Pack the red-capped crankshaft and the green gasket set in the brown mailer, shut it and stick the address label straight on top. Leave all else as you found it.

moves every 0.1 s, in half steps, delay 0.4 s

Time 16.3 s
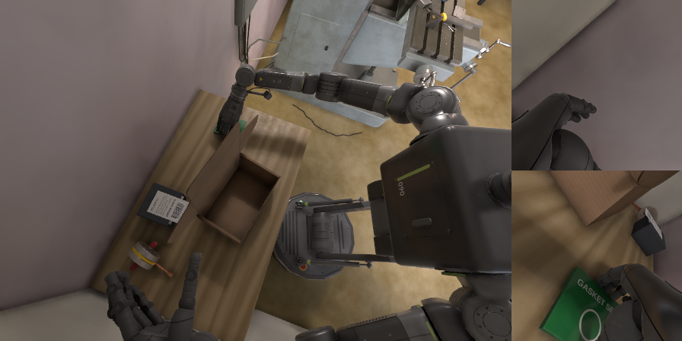C570 R493713372481598504472498404088t514494624i521597625m504598625r487592622l473590609e581659384 L471592242478503598596484522096t515512623i521394624m504394625r487393622l472396602e550652194

R601474461505500524500
R610488455507500529500
R610494448507498531500e635478541
R605488446505498530500e625466534
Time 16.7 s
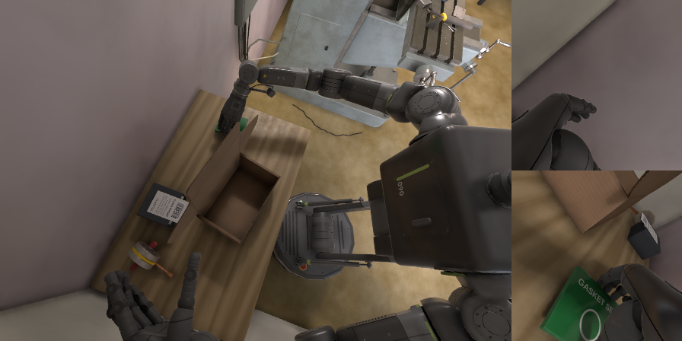C570 R496706370479598505472499404088t515494624i521597625m504598625r487592622l473590609e587658389 L471592242478503598596484522096t515512623i521394624m504394625r487393622l472396602e550652194

R599476439502500529500e610458526
R589460434500502527500e593458518
R571440429494504523500e572478504
R550426429491504517500
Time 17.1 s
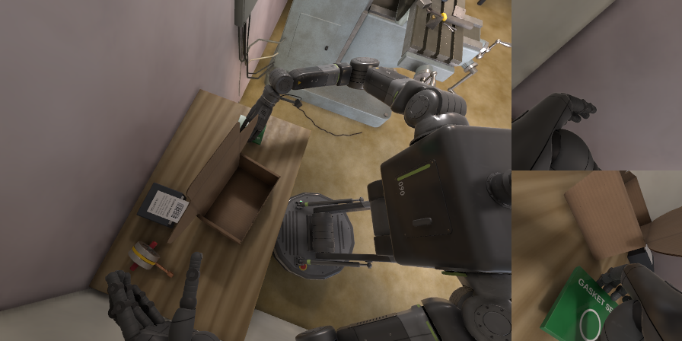C570 R516703363461591510472499404088t515494624i521597625m504598625r487591622l473590609e613656400 L471592242478503598596484522096t515512623i521394624m504394625r487393622l472396602e550652194

R527412431489506512500
R509408433487506506500
R491414428485506500500e454540485
R476424421486506496500e418554477
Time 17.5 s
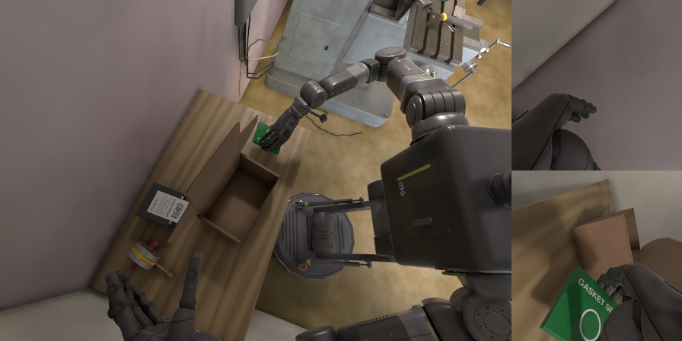C570 R533695350444582511472493404088t515494624i521597625m504598625r487591622l473590609e633649403 L471592242478503598596484522096t515512623i521394624m504394625r487393622l472396602e550653194

R463446419489508491500t501513502i499492501r501500500e388582448
R454464416491508484500e367588427
R445486412494508479500
R434502411498506473500
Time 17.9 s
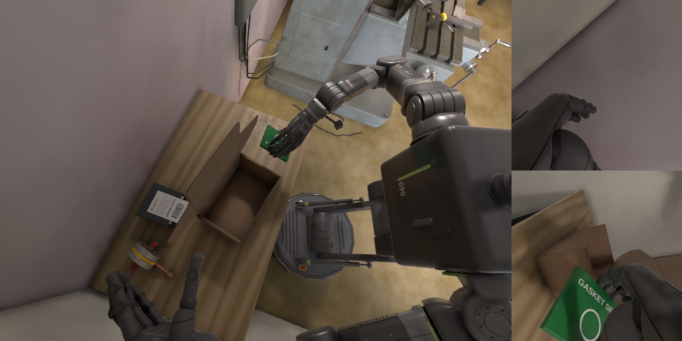C570 R536678336440580506468483407088t515494624i521597625m504598625r487591622l473591609e632655400 L471592242478503598596484522096t515512623i521394624m504394625r487393622l472396602e550652194

R427520411499506469500
R424528414501506468500
R428532419502506470500
R431534424503504470500
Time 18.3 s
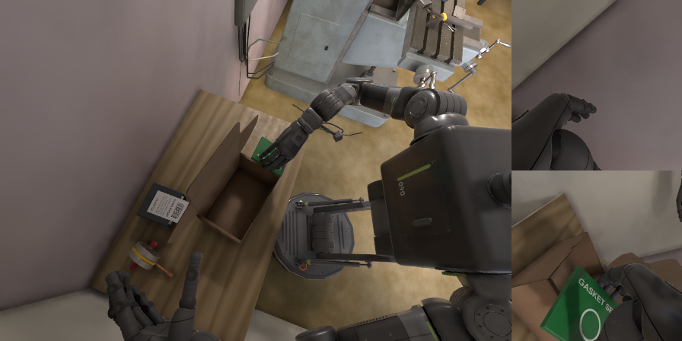C570 R527670320449586504461481410088t515495624i521597625m504598625r488591622l473591609e607670387 L471592242478503598596484522096t515512623i521394624m504394625r487393622l472396602e550652194

R446528439501504475500
R462518457501504483500
R479510479500502492500
Rt499513501m501495500r500501500
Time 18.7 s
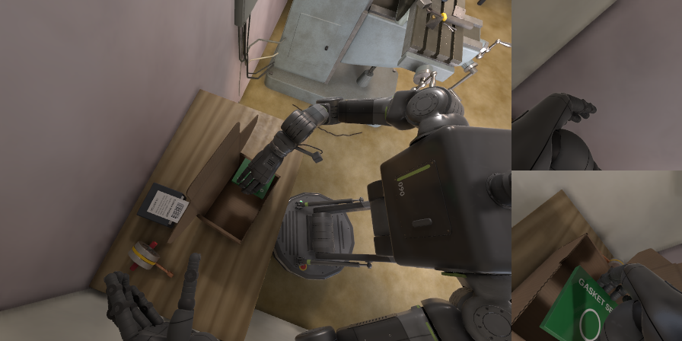C570 R513676302469595507454491412088t515495624i521597625m504598625r488591622l473591609e582674368 L471592242478503598596484522096t515512623i521394624m504394625r487393622l472396602e550652194

R501500502
hold
hold
hold
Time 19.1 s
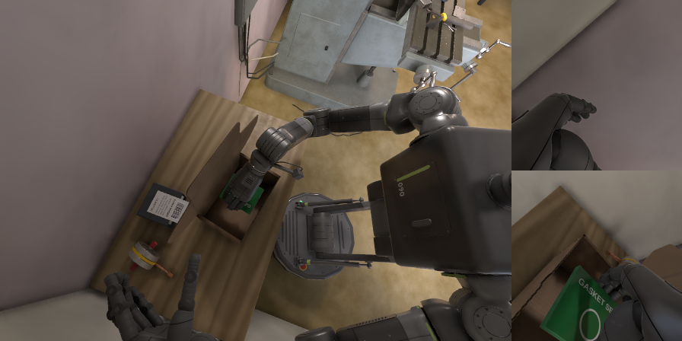C570 R504681293483598509451499413088t515495624i521597625m504598625r488591622l473591608e571672356 L471592242478503598596484522096t515512623i521394624m504394625r487393622l472396602e550652194

hold
hold
R503498503
hold
hold
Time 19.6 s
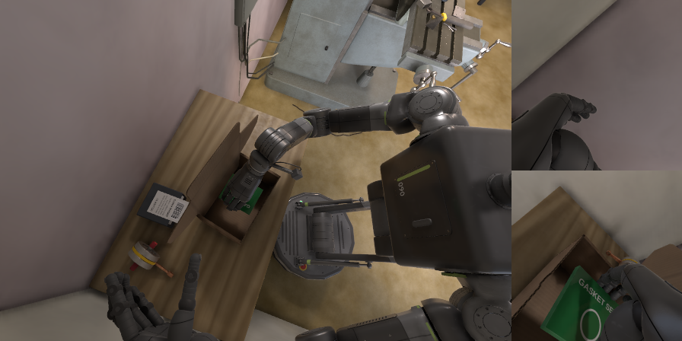C570 R504681293483598508452499412088t514495624i521597625m504598625r488592622l472592608e571672356 L471592242478503598596484522096t515512623i521394624m504394625r487393622l472396602e550652194

hold
R500524500t501512502r499500500
R500550500
R502574501
R501580502
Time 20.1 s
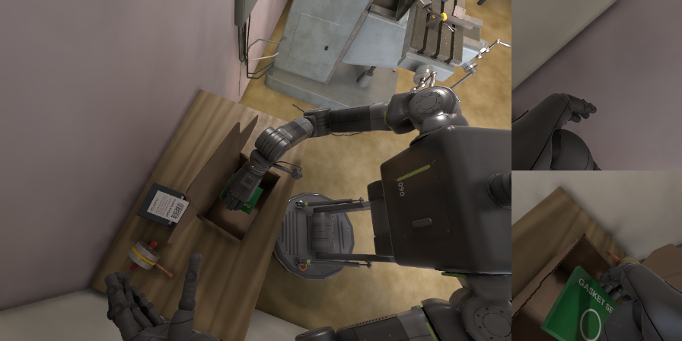C570 R504681293482598508452499412088t514495624i521597625m504598625r488592622l472592608e571672356 L471592242478503598596484522096t515512623i521394624m504394625r487393622l472396602e550652194

R502582499e531522505
R502576499e528518502
R502558501e521514500
R500538500e516508497
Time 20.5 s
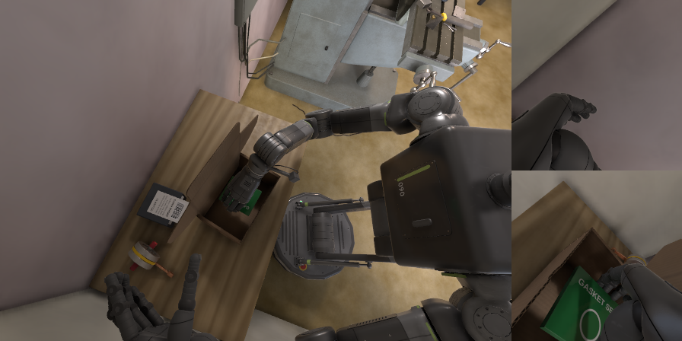C570 R504690293483598508452499412088t515494624i521597625m504598625r487592622l472592608e575675356 L471592242478503598596484522096t515512623i521394624m504394625r487393622l472396602e550652194

R502526499e510506499
R502520499
R502522501501500502500
R500520500
